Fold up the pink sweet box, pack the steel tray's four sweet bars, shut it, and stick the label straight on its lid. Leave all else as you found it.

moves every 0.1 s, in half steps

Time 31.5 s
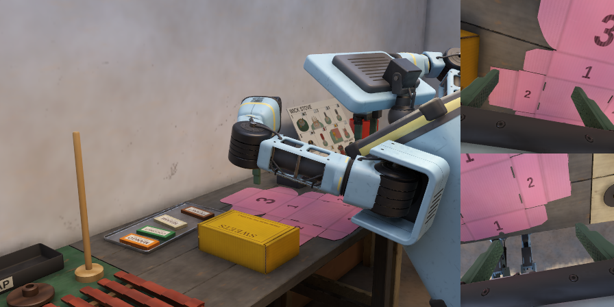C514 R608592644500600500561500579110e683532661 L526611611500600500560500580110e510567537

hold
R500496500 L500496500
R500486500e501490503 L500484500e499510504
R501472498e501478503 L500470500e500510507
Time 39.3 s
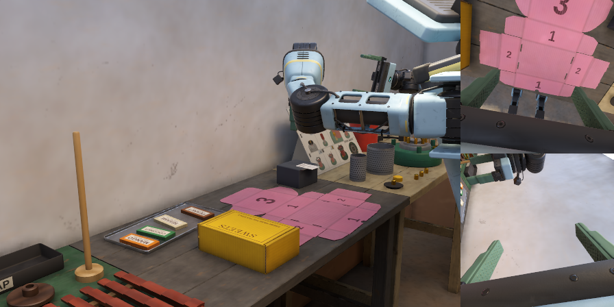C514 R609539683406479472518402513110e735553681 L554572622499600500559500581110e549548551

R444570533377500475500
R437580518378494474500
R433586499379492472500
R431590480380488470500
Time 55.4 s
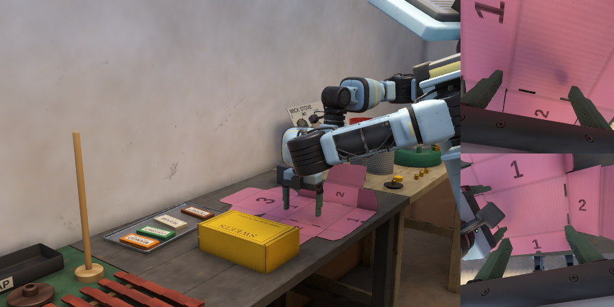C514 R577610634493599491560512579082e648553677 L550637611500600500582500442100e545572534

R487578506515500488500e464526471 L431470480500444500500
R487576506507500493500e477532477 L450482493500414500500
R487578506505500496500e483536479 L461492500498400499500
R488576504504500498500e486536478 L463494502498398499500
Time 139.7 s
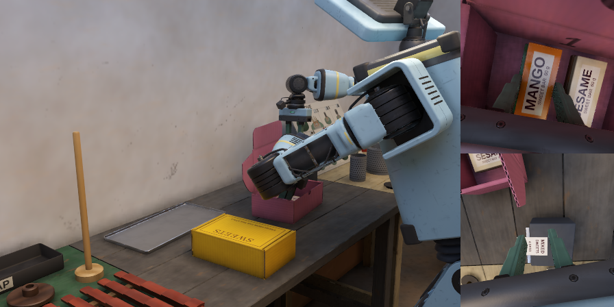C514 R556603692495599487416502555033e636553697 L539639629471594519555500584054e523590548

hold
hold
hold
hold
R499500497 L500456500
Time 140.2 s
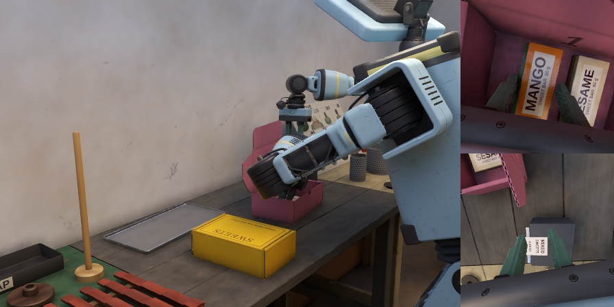C514 R556603692495599487416502555033e636553697 L539639629472594519555500584058e523590548

R499500494 L498414499500502500474
R497498493 L490396486498510499500
R497500491 L478404464496522499500e460448473
R495500489502500501500 L462426434493542500500e446448430
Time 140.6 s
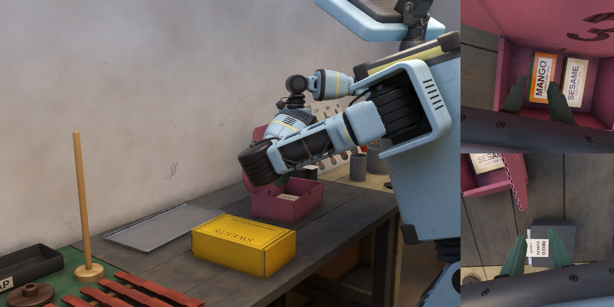C514 R556603691495599488416502555033e636553697 L536618624474594521565501576032e517582546

R496500488501500503500 L449454411491560499500e445454391
R498502489 L443470399489568498500e451460371
R497498491 L442470403489570498500e465452373
R497500491 L440470431488574497500e475446401
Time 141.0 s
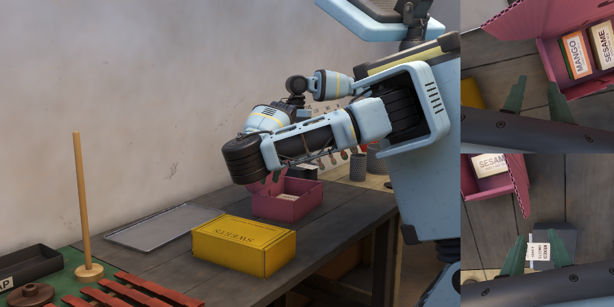C514 R555603688493599488416501555033e636553697 L524610603487596523594504535032e507572521

R497498491502500501500 L437468460488578497500e483448438
R498504492 L439474483488580497500e491462474
R499500494 L438472499487582498500e493466503
R499498494 L440474515488580499500e494464527
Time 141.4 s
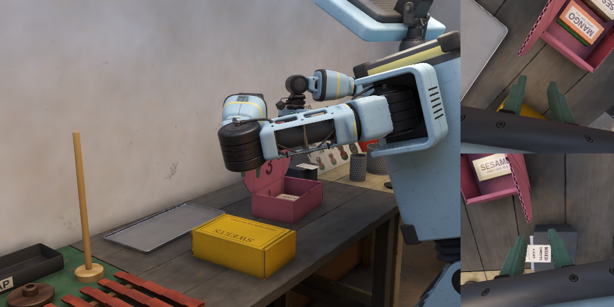C514 R555603687493599488416500555033e635553697 L511604600502598518597503475032e505562513

R499502494 L443482531491574499500e495470550
R498502496 L456490533493554500500
L478496519496526499500
hold
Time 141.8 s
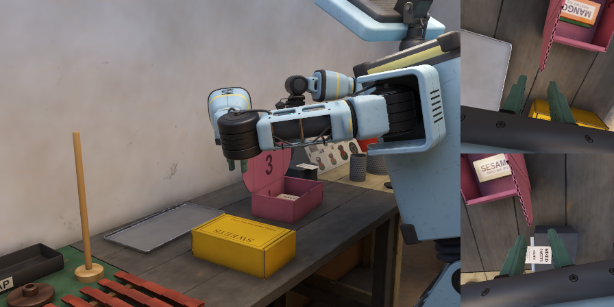C514 R554603686493599488416501555033e635553696 L503602605508599511584499446032e504558522

hold
L500500500
R500500500
hold
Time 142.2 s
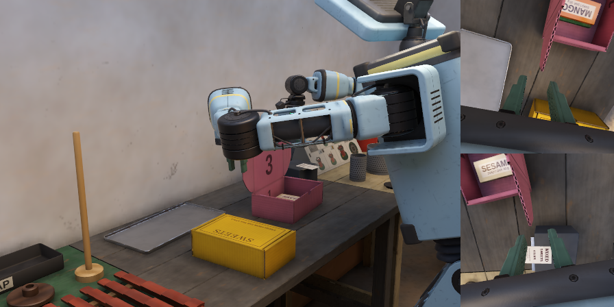C514 R554603686493599488416501555033e635553696 L503602605508599512584500446032e504558522

hold
R503498499 L500502500
hold
hold
hold
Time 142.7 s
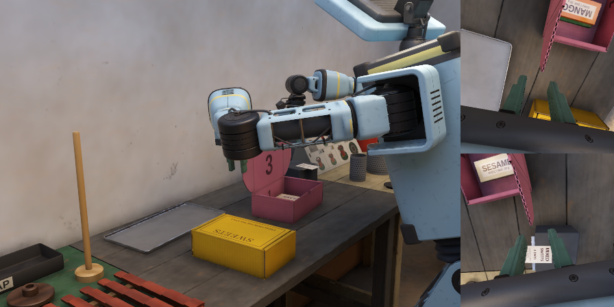C514 R555603686493599488416501555033e635553697 L503602605508599512584500446032e504558522

R482500476500500500495 L513500523498502499496
R466500453498500499481 L528498545499502497482
R464500449 L532500550499500497500
R473500461498500499500 L527500539
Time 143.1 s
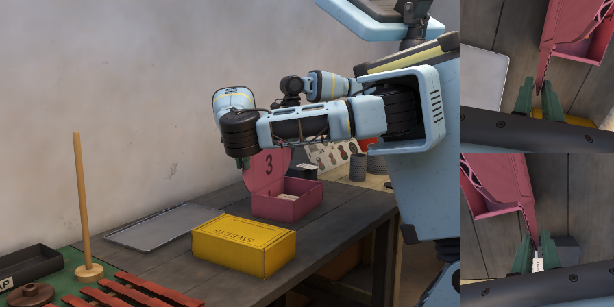C514 R548603677494599487416502555014e629553694 L508602614510599511584498445014e505558530

R484500477 L516500523
R496500492
hold
R500500500500500500486 L500500500500500500486
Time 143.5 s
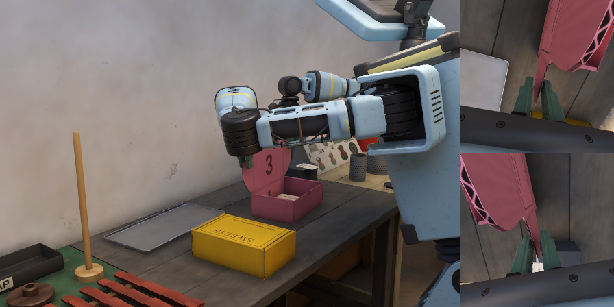C514 R547603675494599487416502555013e627553693 L510602615509599511584498445014e506559533

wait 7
L498498499
hold
hold
R506500499500518500500 L505498496500482500500
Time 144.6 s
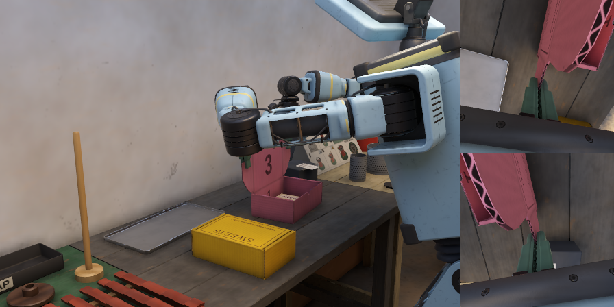C514 R547603675494599487416502555002e627553693 L510602615510599511584498445002e506559533

R512500493501538498500 L512498493499462502500
R516500487503558499500e521496509 L518498491499442502500
R518500481503576499500e521494509 L524498492499426502500e498498489
R514500476501586498500e513498506 L529498496498414499500e498498499
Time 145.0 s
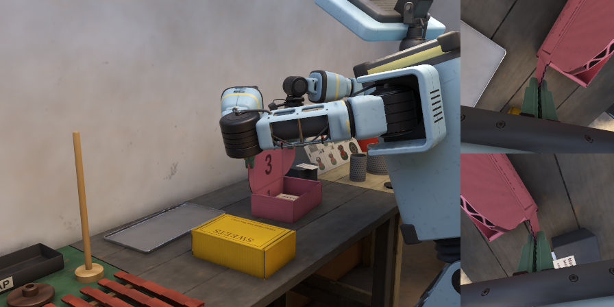C514 R550603673489599492445501584002e631553695 L513602614503599513599499483002e505559530

R512500472501592498500e502500501 L531500501498408499500e502502511
R506500470501594498500e492500497 L529500507498406499500e504504522
R501500469501596498500e481500492 L530498513497404498500
R497502469501594498500e473500489 L528500516498406499500
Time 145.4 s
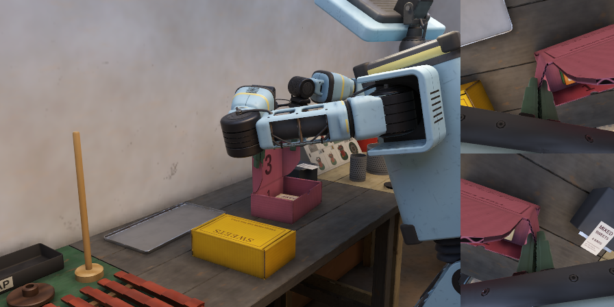C514 R551603666487599501512501599002e630553695 L520602615494599511586499551002e506559534

R492502473502586501500 L524500518499414502500
R493504478504568505500 L519502515504432505500
R494506484507548512500 L514504512509454508500
R499512490513528521500 L511508505515474517500
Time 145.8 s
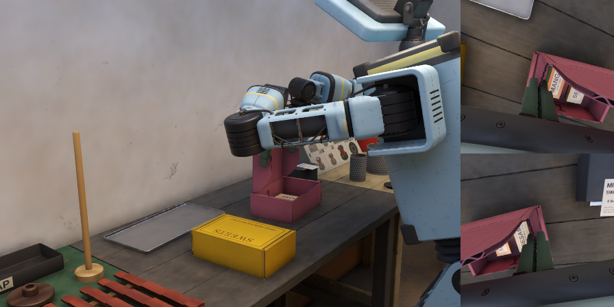C514 R550603661486598510559500580002e626554693 L524602618484598509550500587002e508561541

R506518492520510531500 L511516498520488528500
R509524494525500538500 L511522495524498536500
R507528497527498539500 L506526494525504538500
R503532499526496537500e527526506 L503528495523506537500
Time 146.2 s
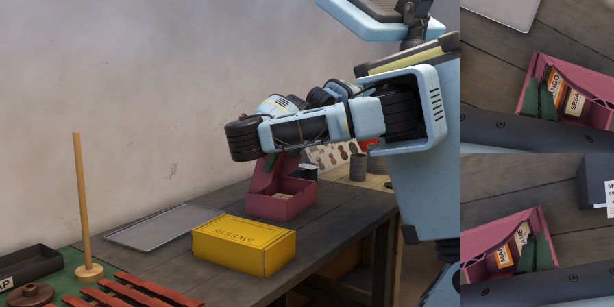C514 R552607660462589527562503578002e632558695 L525607617460588524547497588002e508565538

R499532502524496536500e522528503 L501528498523504534500
R499528502522496529500 L500526500519506529500e503514495
R499522504517494521500 L501520498512508522500
R498514503512494511500 L500512500506506513500
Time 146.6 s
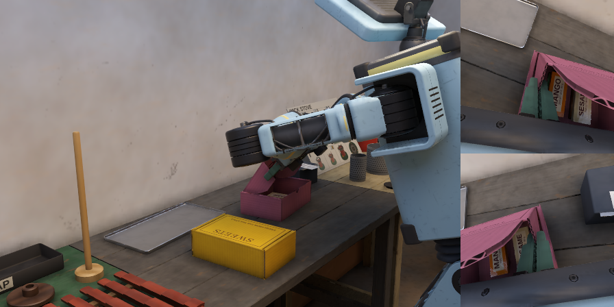C514 R552613660443573538558503581002e636564695 L525612617442572537551498586002e509568537

R499508502
hold
hold
R499502497500502500500 L496500502501506498500
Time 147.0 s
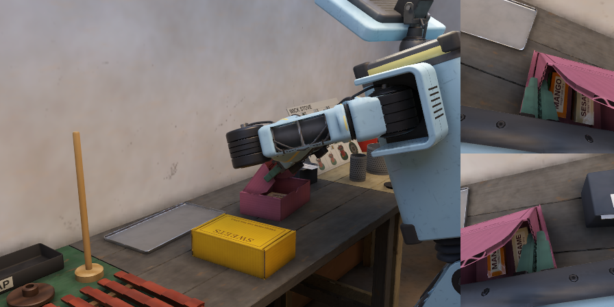C514 R552613660441571539557502582002e636564695 L525613617440571538552498586002e509569537

R501502496500506500500 L492500502501508498500
R500502493500508500500 L489500502501510498500
R500502493500508500500 L489500502501510498500
R501502496500506500500 L492500502501508498500
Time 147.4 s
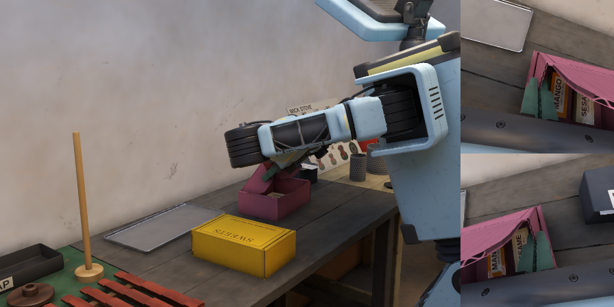C514 R552613659443571542562502579002e634566694 L523613617442571541557499582002e508567534

R501502496500504500512
R502498497501498498500 L499500502
R506492494502494497500
R519474486
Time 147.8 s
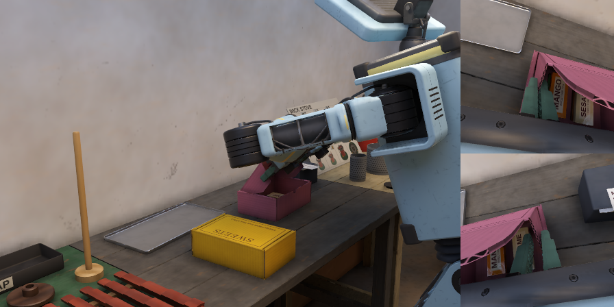C514 R553613658444571542561501579014e633566694 L523613617444571542558498581002e507567533

R532460481501496498500
R530464484
R524478497
R533492529e545484518
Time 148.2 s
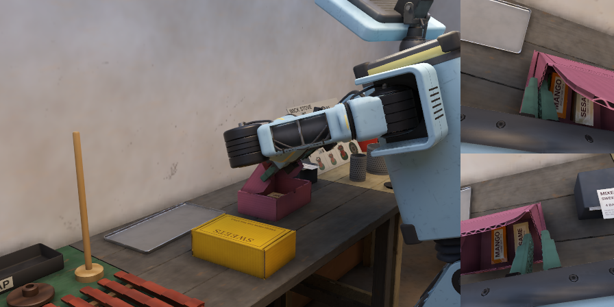C514 R559606655444571542560500580014e635563695 L523613617444571542558498581002e507567533

R545500562498500499518e589478528
R541504568482498498500e615474526
R528502555461498498500
R511500527442498497500
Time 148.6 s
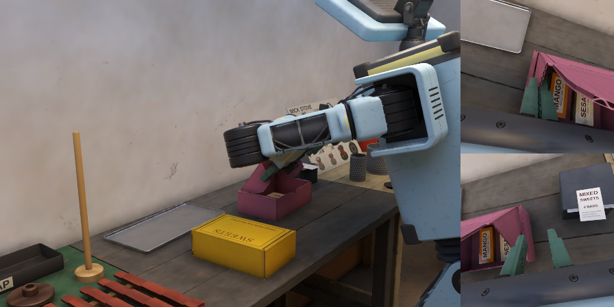C514 R567606668444577531559511580032e657558700 L523613617444571542558498581002e507567533

R500500500428496495500
R492496487421496495500
R490492486421496495500e535520495
R488488485421496495500e518548491
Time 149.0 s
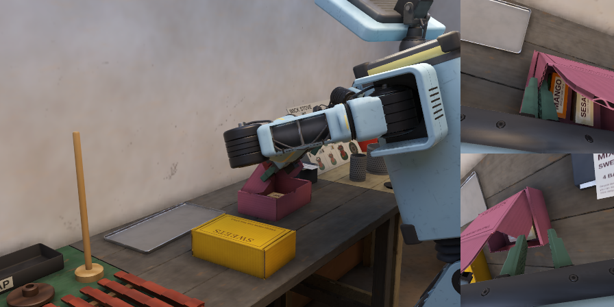C514 R566605667447583484559550563032e669557700 L523613617444571542558498581002e507567533

R487486484417496495500e504570486
R484480484414496495500e491578482 L500500500
R486478486408494496500e479572481
R487474487404494496500e470566480
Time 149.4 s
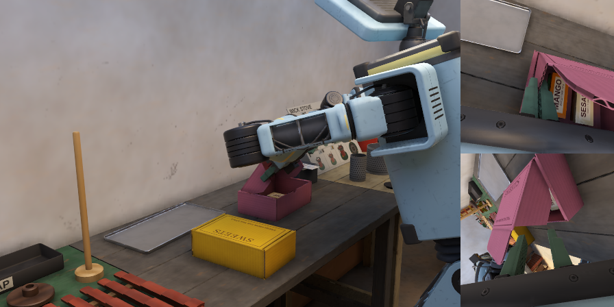C514 R563601665450558435560577523032e668572697 L523613617444571542558498581002e507567533

R488472489402494495500
R486470488402494495500
R477470480405494494500e451596448
R469470474411496496500e445614424
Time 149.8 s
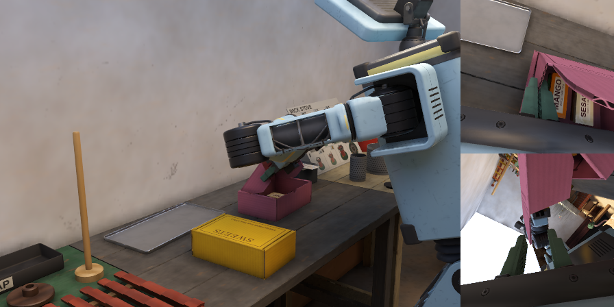C514 R560595663454502411563571469032e659589689 L523613617444571542558498581002e507567533

R479482481442496497500e462580438
R494494491477498499500
R499498497
hold
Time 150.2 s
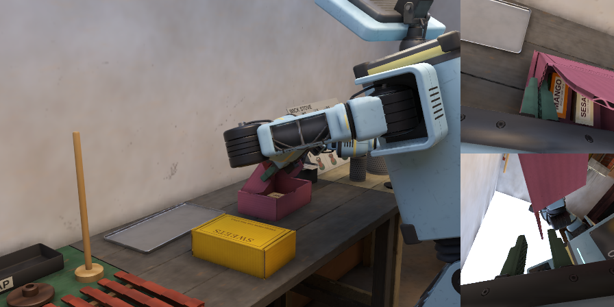C514 R557593660454479414564560451032e654599681 L523613617444571542558498581002e507567533

hold
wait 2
R499500497
hold
hold
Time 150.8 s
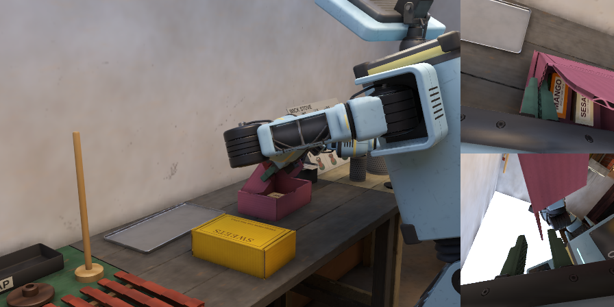C514 R557593660454479414564560452032e654599681 L523613617444571542558498581002e507567533

hold
R492496480500500500496e497512491
R486492464500502500482e494524479
R482492462e492526476
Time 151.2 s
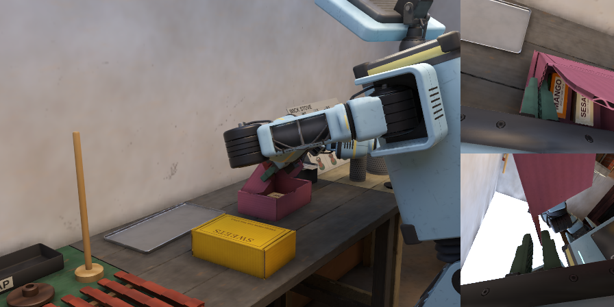C514 R555592655454479414564560451014e654602679 L523613617444571542558498581002e507567533

R486492471e488522478
R491496484e493514486
Re499504494
R500500500
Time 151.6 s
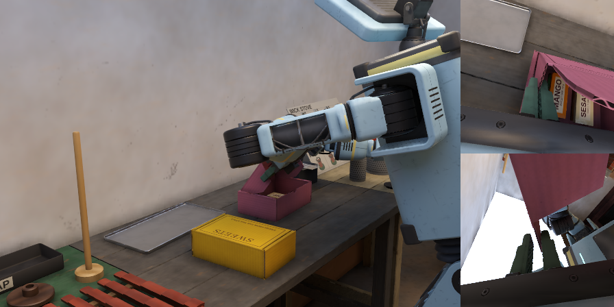C514 R553592652454479414564560451014e652605676 L523613617444571542558498581002e507567533

R500500500500500500486
hold
hold
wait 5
R502498501
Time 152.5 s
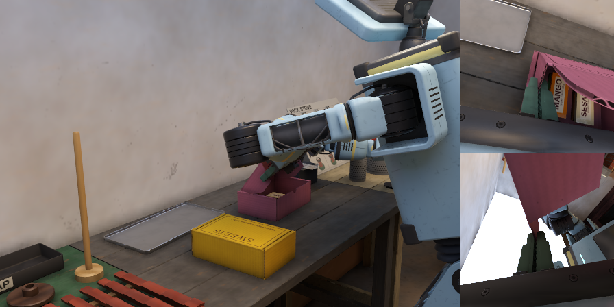C514 R553592652454479414564559451002e652605676 L523613617444571542558498581002e507567533

hold
hold
hold
L503496495500502500512
L509490489499504502500
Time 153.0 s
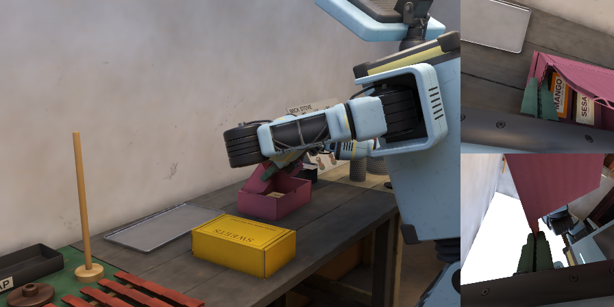C514 R553591652454479414564559451002e652605676 L523612617444571542559499581009e507567533

L522472481499504502500
L529460474499504502500
L523464477e496480499
L507478478
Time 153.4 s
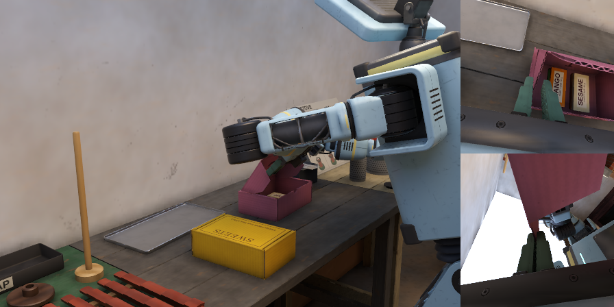C514 R553591652453479414563560451002e652605676 L528606612444571543561500579014e506564532

L477492458
L450500435498502499500
L441502429490516501500e487470383
L446500440479534503500e494454387
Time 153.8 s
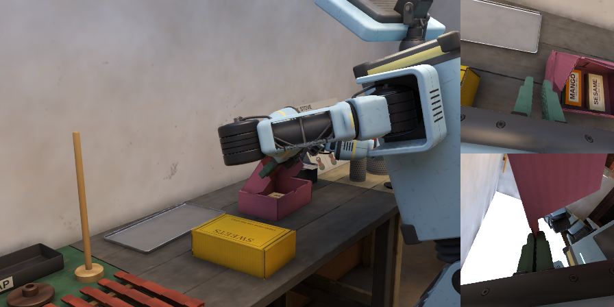C514 R553591652453479414563560451002e652605676 L520605601446572543565502576014e504560515

L465498462466554504500e500446413
R500502500502500501500 L482498481457570503540
R501504498508500510500 L491498492452578504540
R505508496517500521500 L497500493449582504540
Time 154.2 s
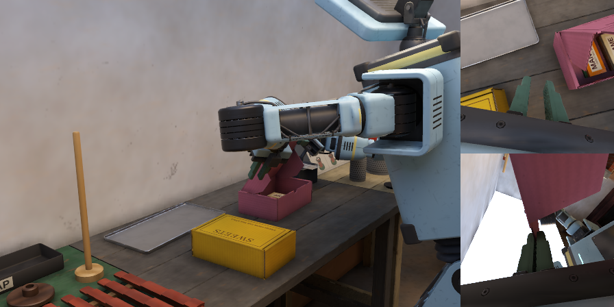C514 R554592652454479414562563452002e652605676 L515605595465584541592521534028e504549501

R509516494533500541500 L499498497449582504540
R514524490546500560500 L501498498449584504540
R514534490556500574500 L501498498449584504534e495462550
R512538489562502580500 L499496497450582503500
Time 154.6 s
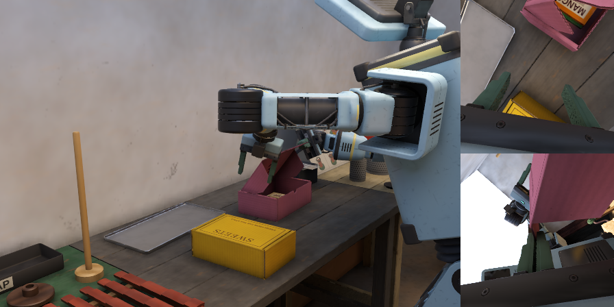C514 R556596649461490409530593477002e650606674 L515604594483596522591524465086e503541508

R511546491564502584500 L499496497466556501500
R513552492566500588500e514510493 L500498500487524501500
R510554492564500584500e521512490
R506552494560500579500e523516487
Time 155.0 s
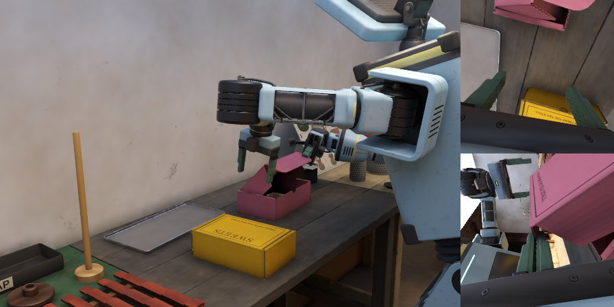C514 R559607647460511409469592524002e653609672 L515603594487599511578517440091e503538514

R504544498551500568500e523516484
R501536498538500554500e520514485
R500524500524500536500
R501516498511500519500
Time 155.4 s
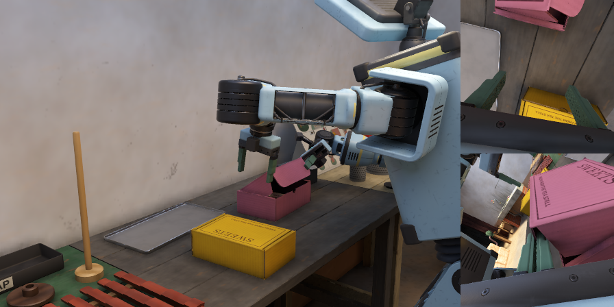C514 R560615647454521414438562548002e657611669 L515603594486598511578517440091e503538514

hold
hold
R500500500499500502500
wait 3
L518504524
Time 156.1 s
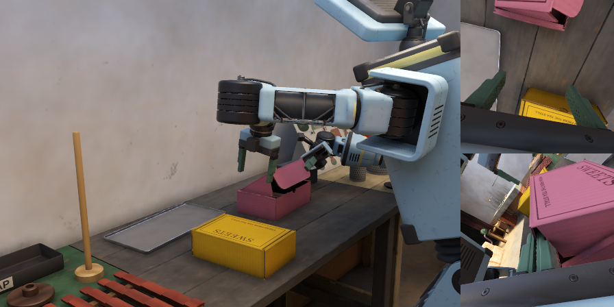C514 R560616647454522414436559549002e658612669 L515603594486598511578517440091e503538514

L538506552
L554510574e506498591
L560510586e515498607
L562510590e523504609
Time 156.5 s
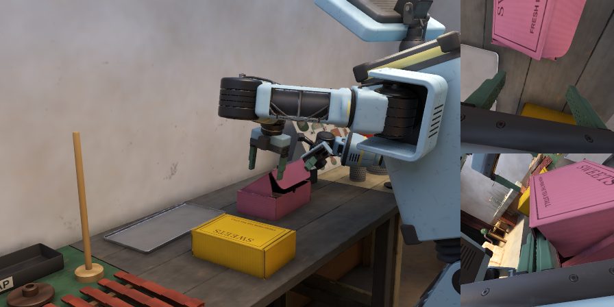C514 R560616647454522414436559549002e658612669 L525605608486599511578517440091e505539532

L562512590500502500496e530508607
L564516588e536512604
L564518588e542516598
L559518585e546516589
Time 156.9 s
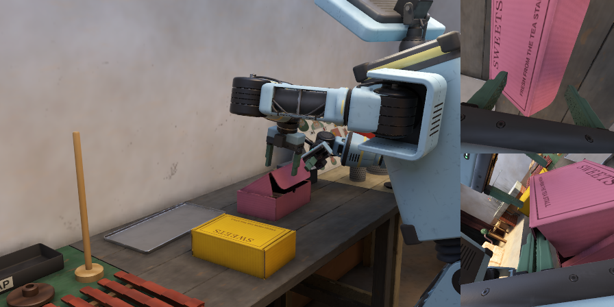C514 R560616647454522414436559549002e658612669 L539609628486599510578517440087e512541555

L552522573502500501490
L529528543
R500500500499500502511 L506528516
R500500500 L496516502
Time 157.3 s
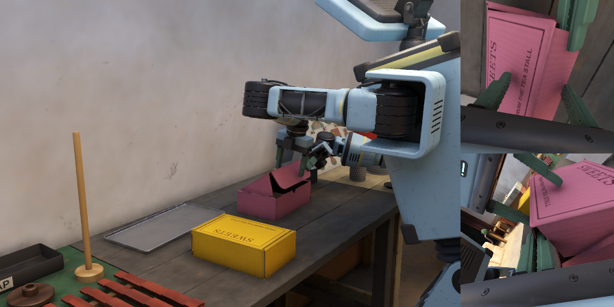C514 R560616647454521414436559549010e658612669 L546614639486598510578517440077e519545565

R503498509
R515490542500500500500 L497502501500500500500
R521486572501504491500
R496494577499518458500
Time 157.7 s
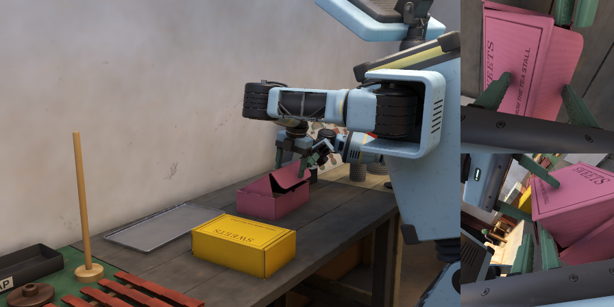C514 R563614655453523415438561550013e659609672 L545614639486598510578517440077e519545565

R464504568500532425500
R444510559501540409500
R438512557502540407500
R426518549502538415500
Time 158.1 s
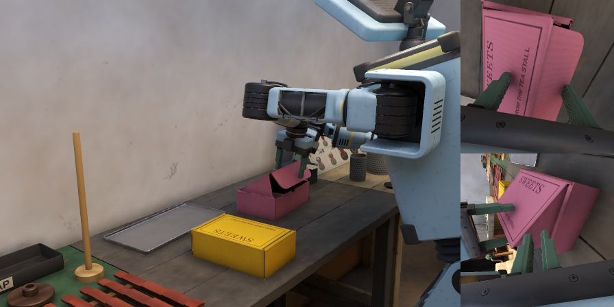C514 R553616669455552427498581558013e648597682 L545614639486598510578517440077e519545565

R417522538500534425500
R420522523501526445500
R428520510501516462500
R433520503501512469500
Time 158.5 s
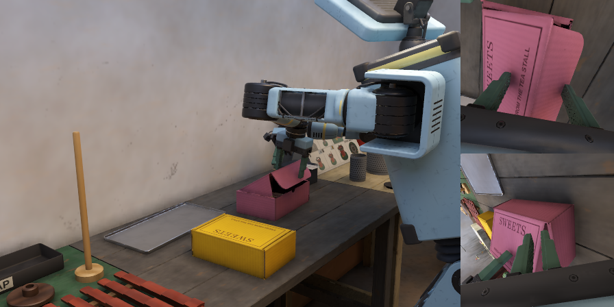C514 R536620675469569434544572554013e624586681 L545615639486598510578517440077e519546565

R434524494501512474500
R436542469500510478500
R443558445501508484500
R462558431501506491500
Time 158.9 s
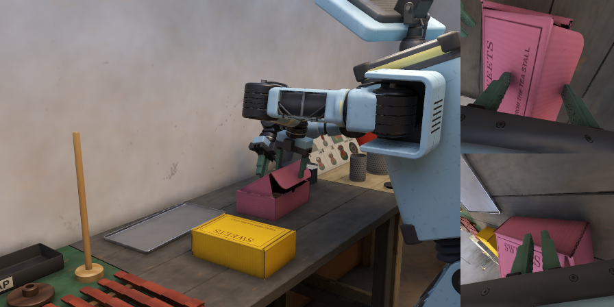C514 R523629668476573436559563551013e604578669 L545615639486599510578517440077e519546565

R484548434
R498528460
hold
hold
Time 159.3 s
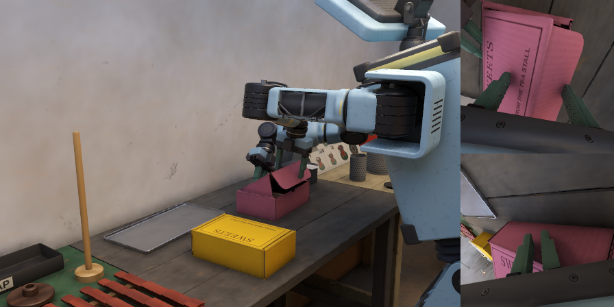C514 R521635659476574437560562550013e605583666 L545615638486599510578517440077e519546565

L493506507500498500494
L487510513500496500500
L484512513500498500497
L483512515502500501490
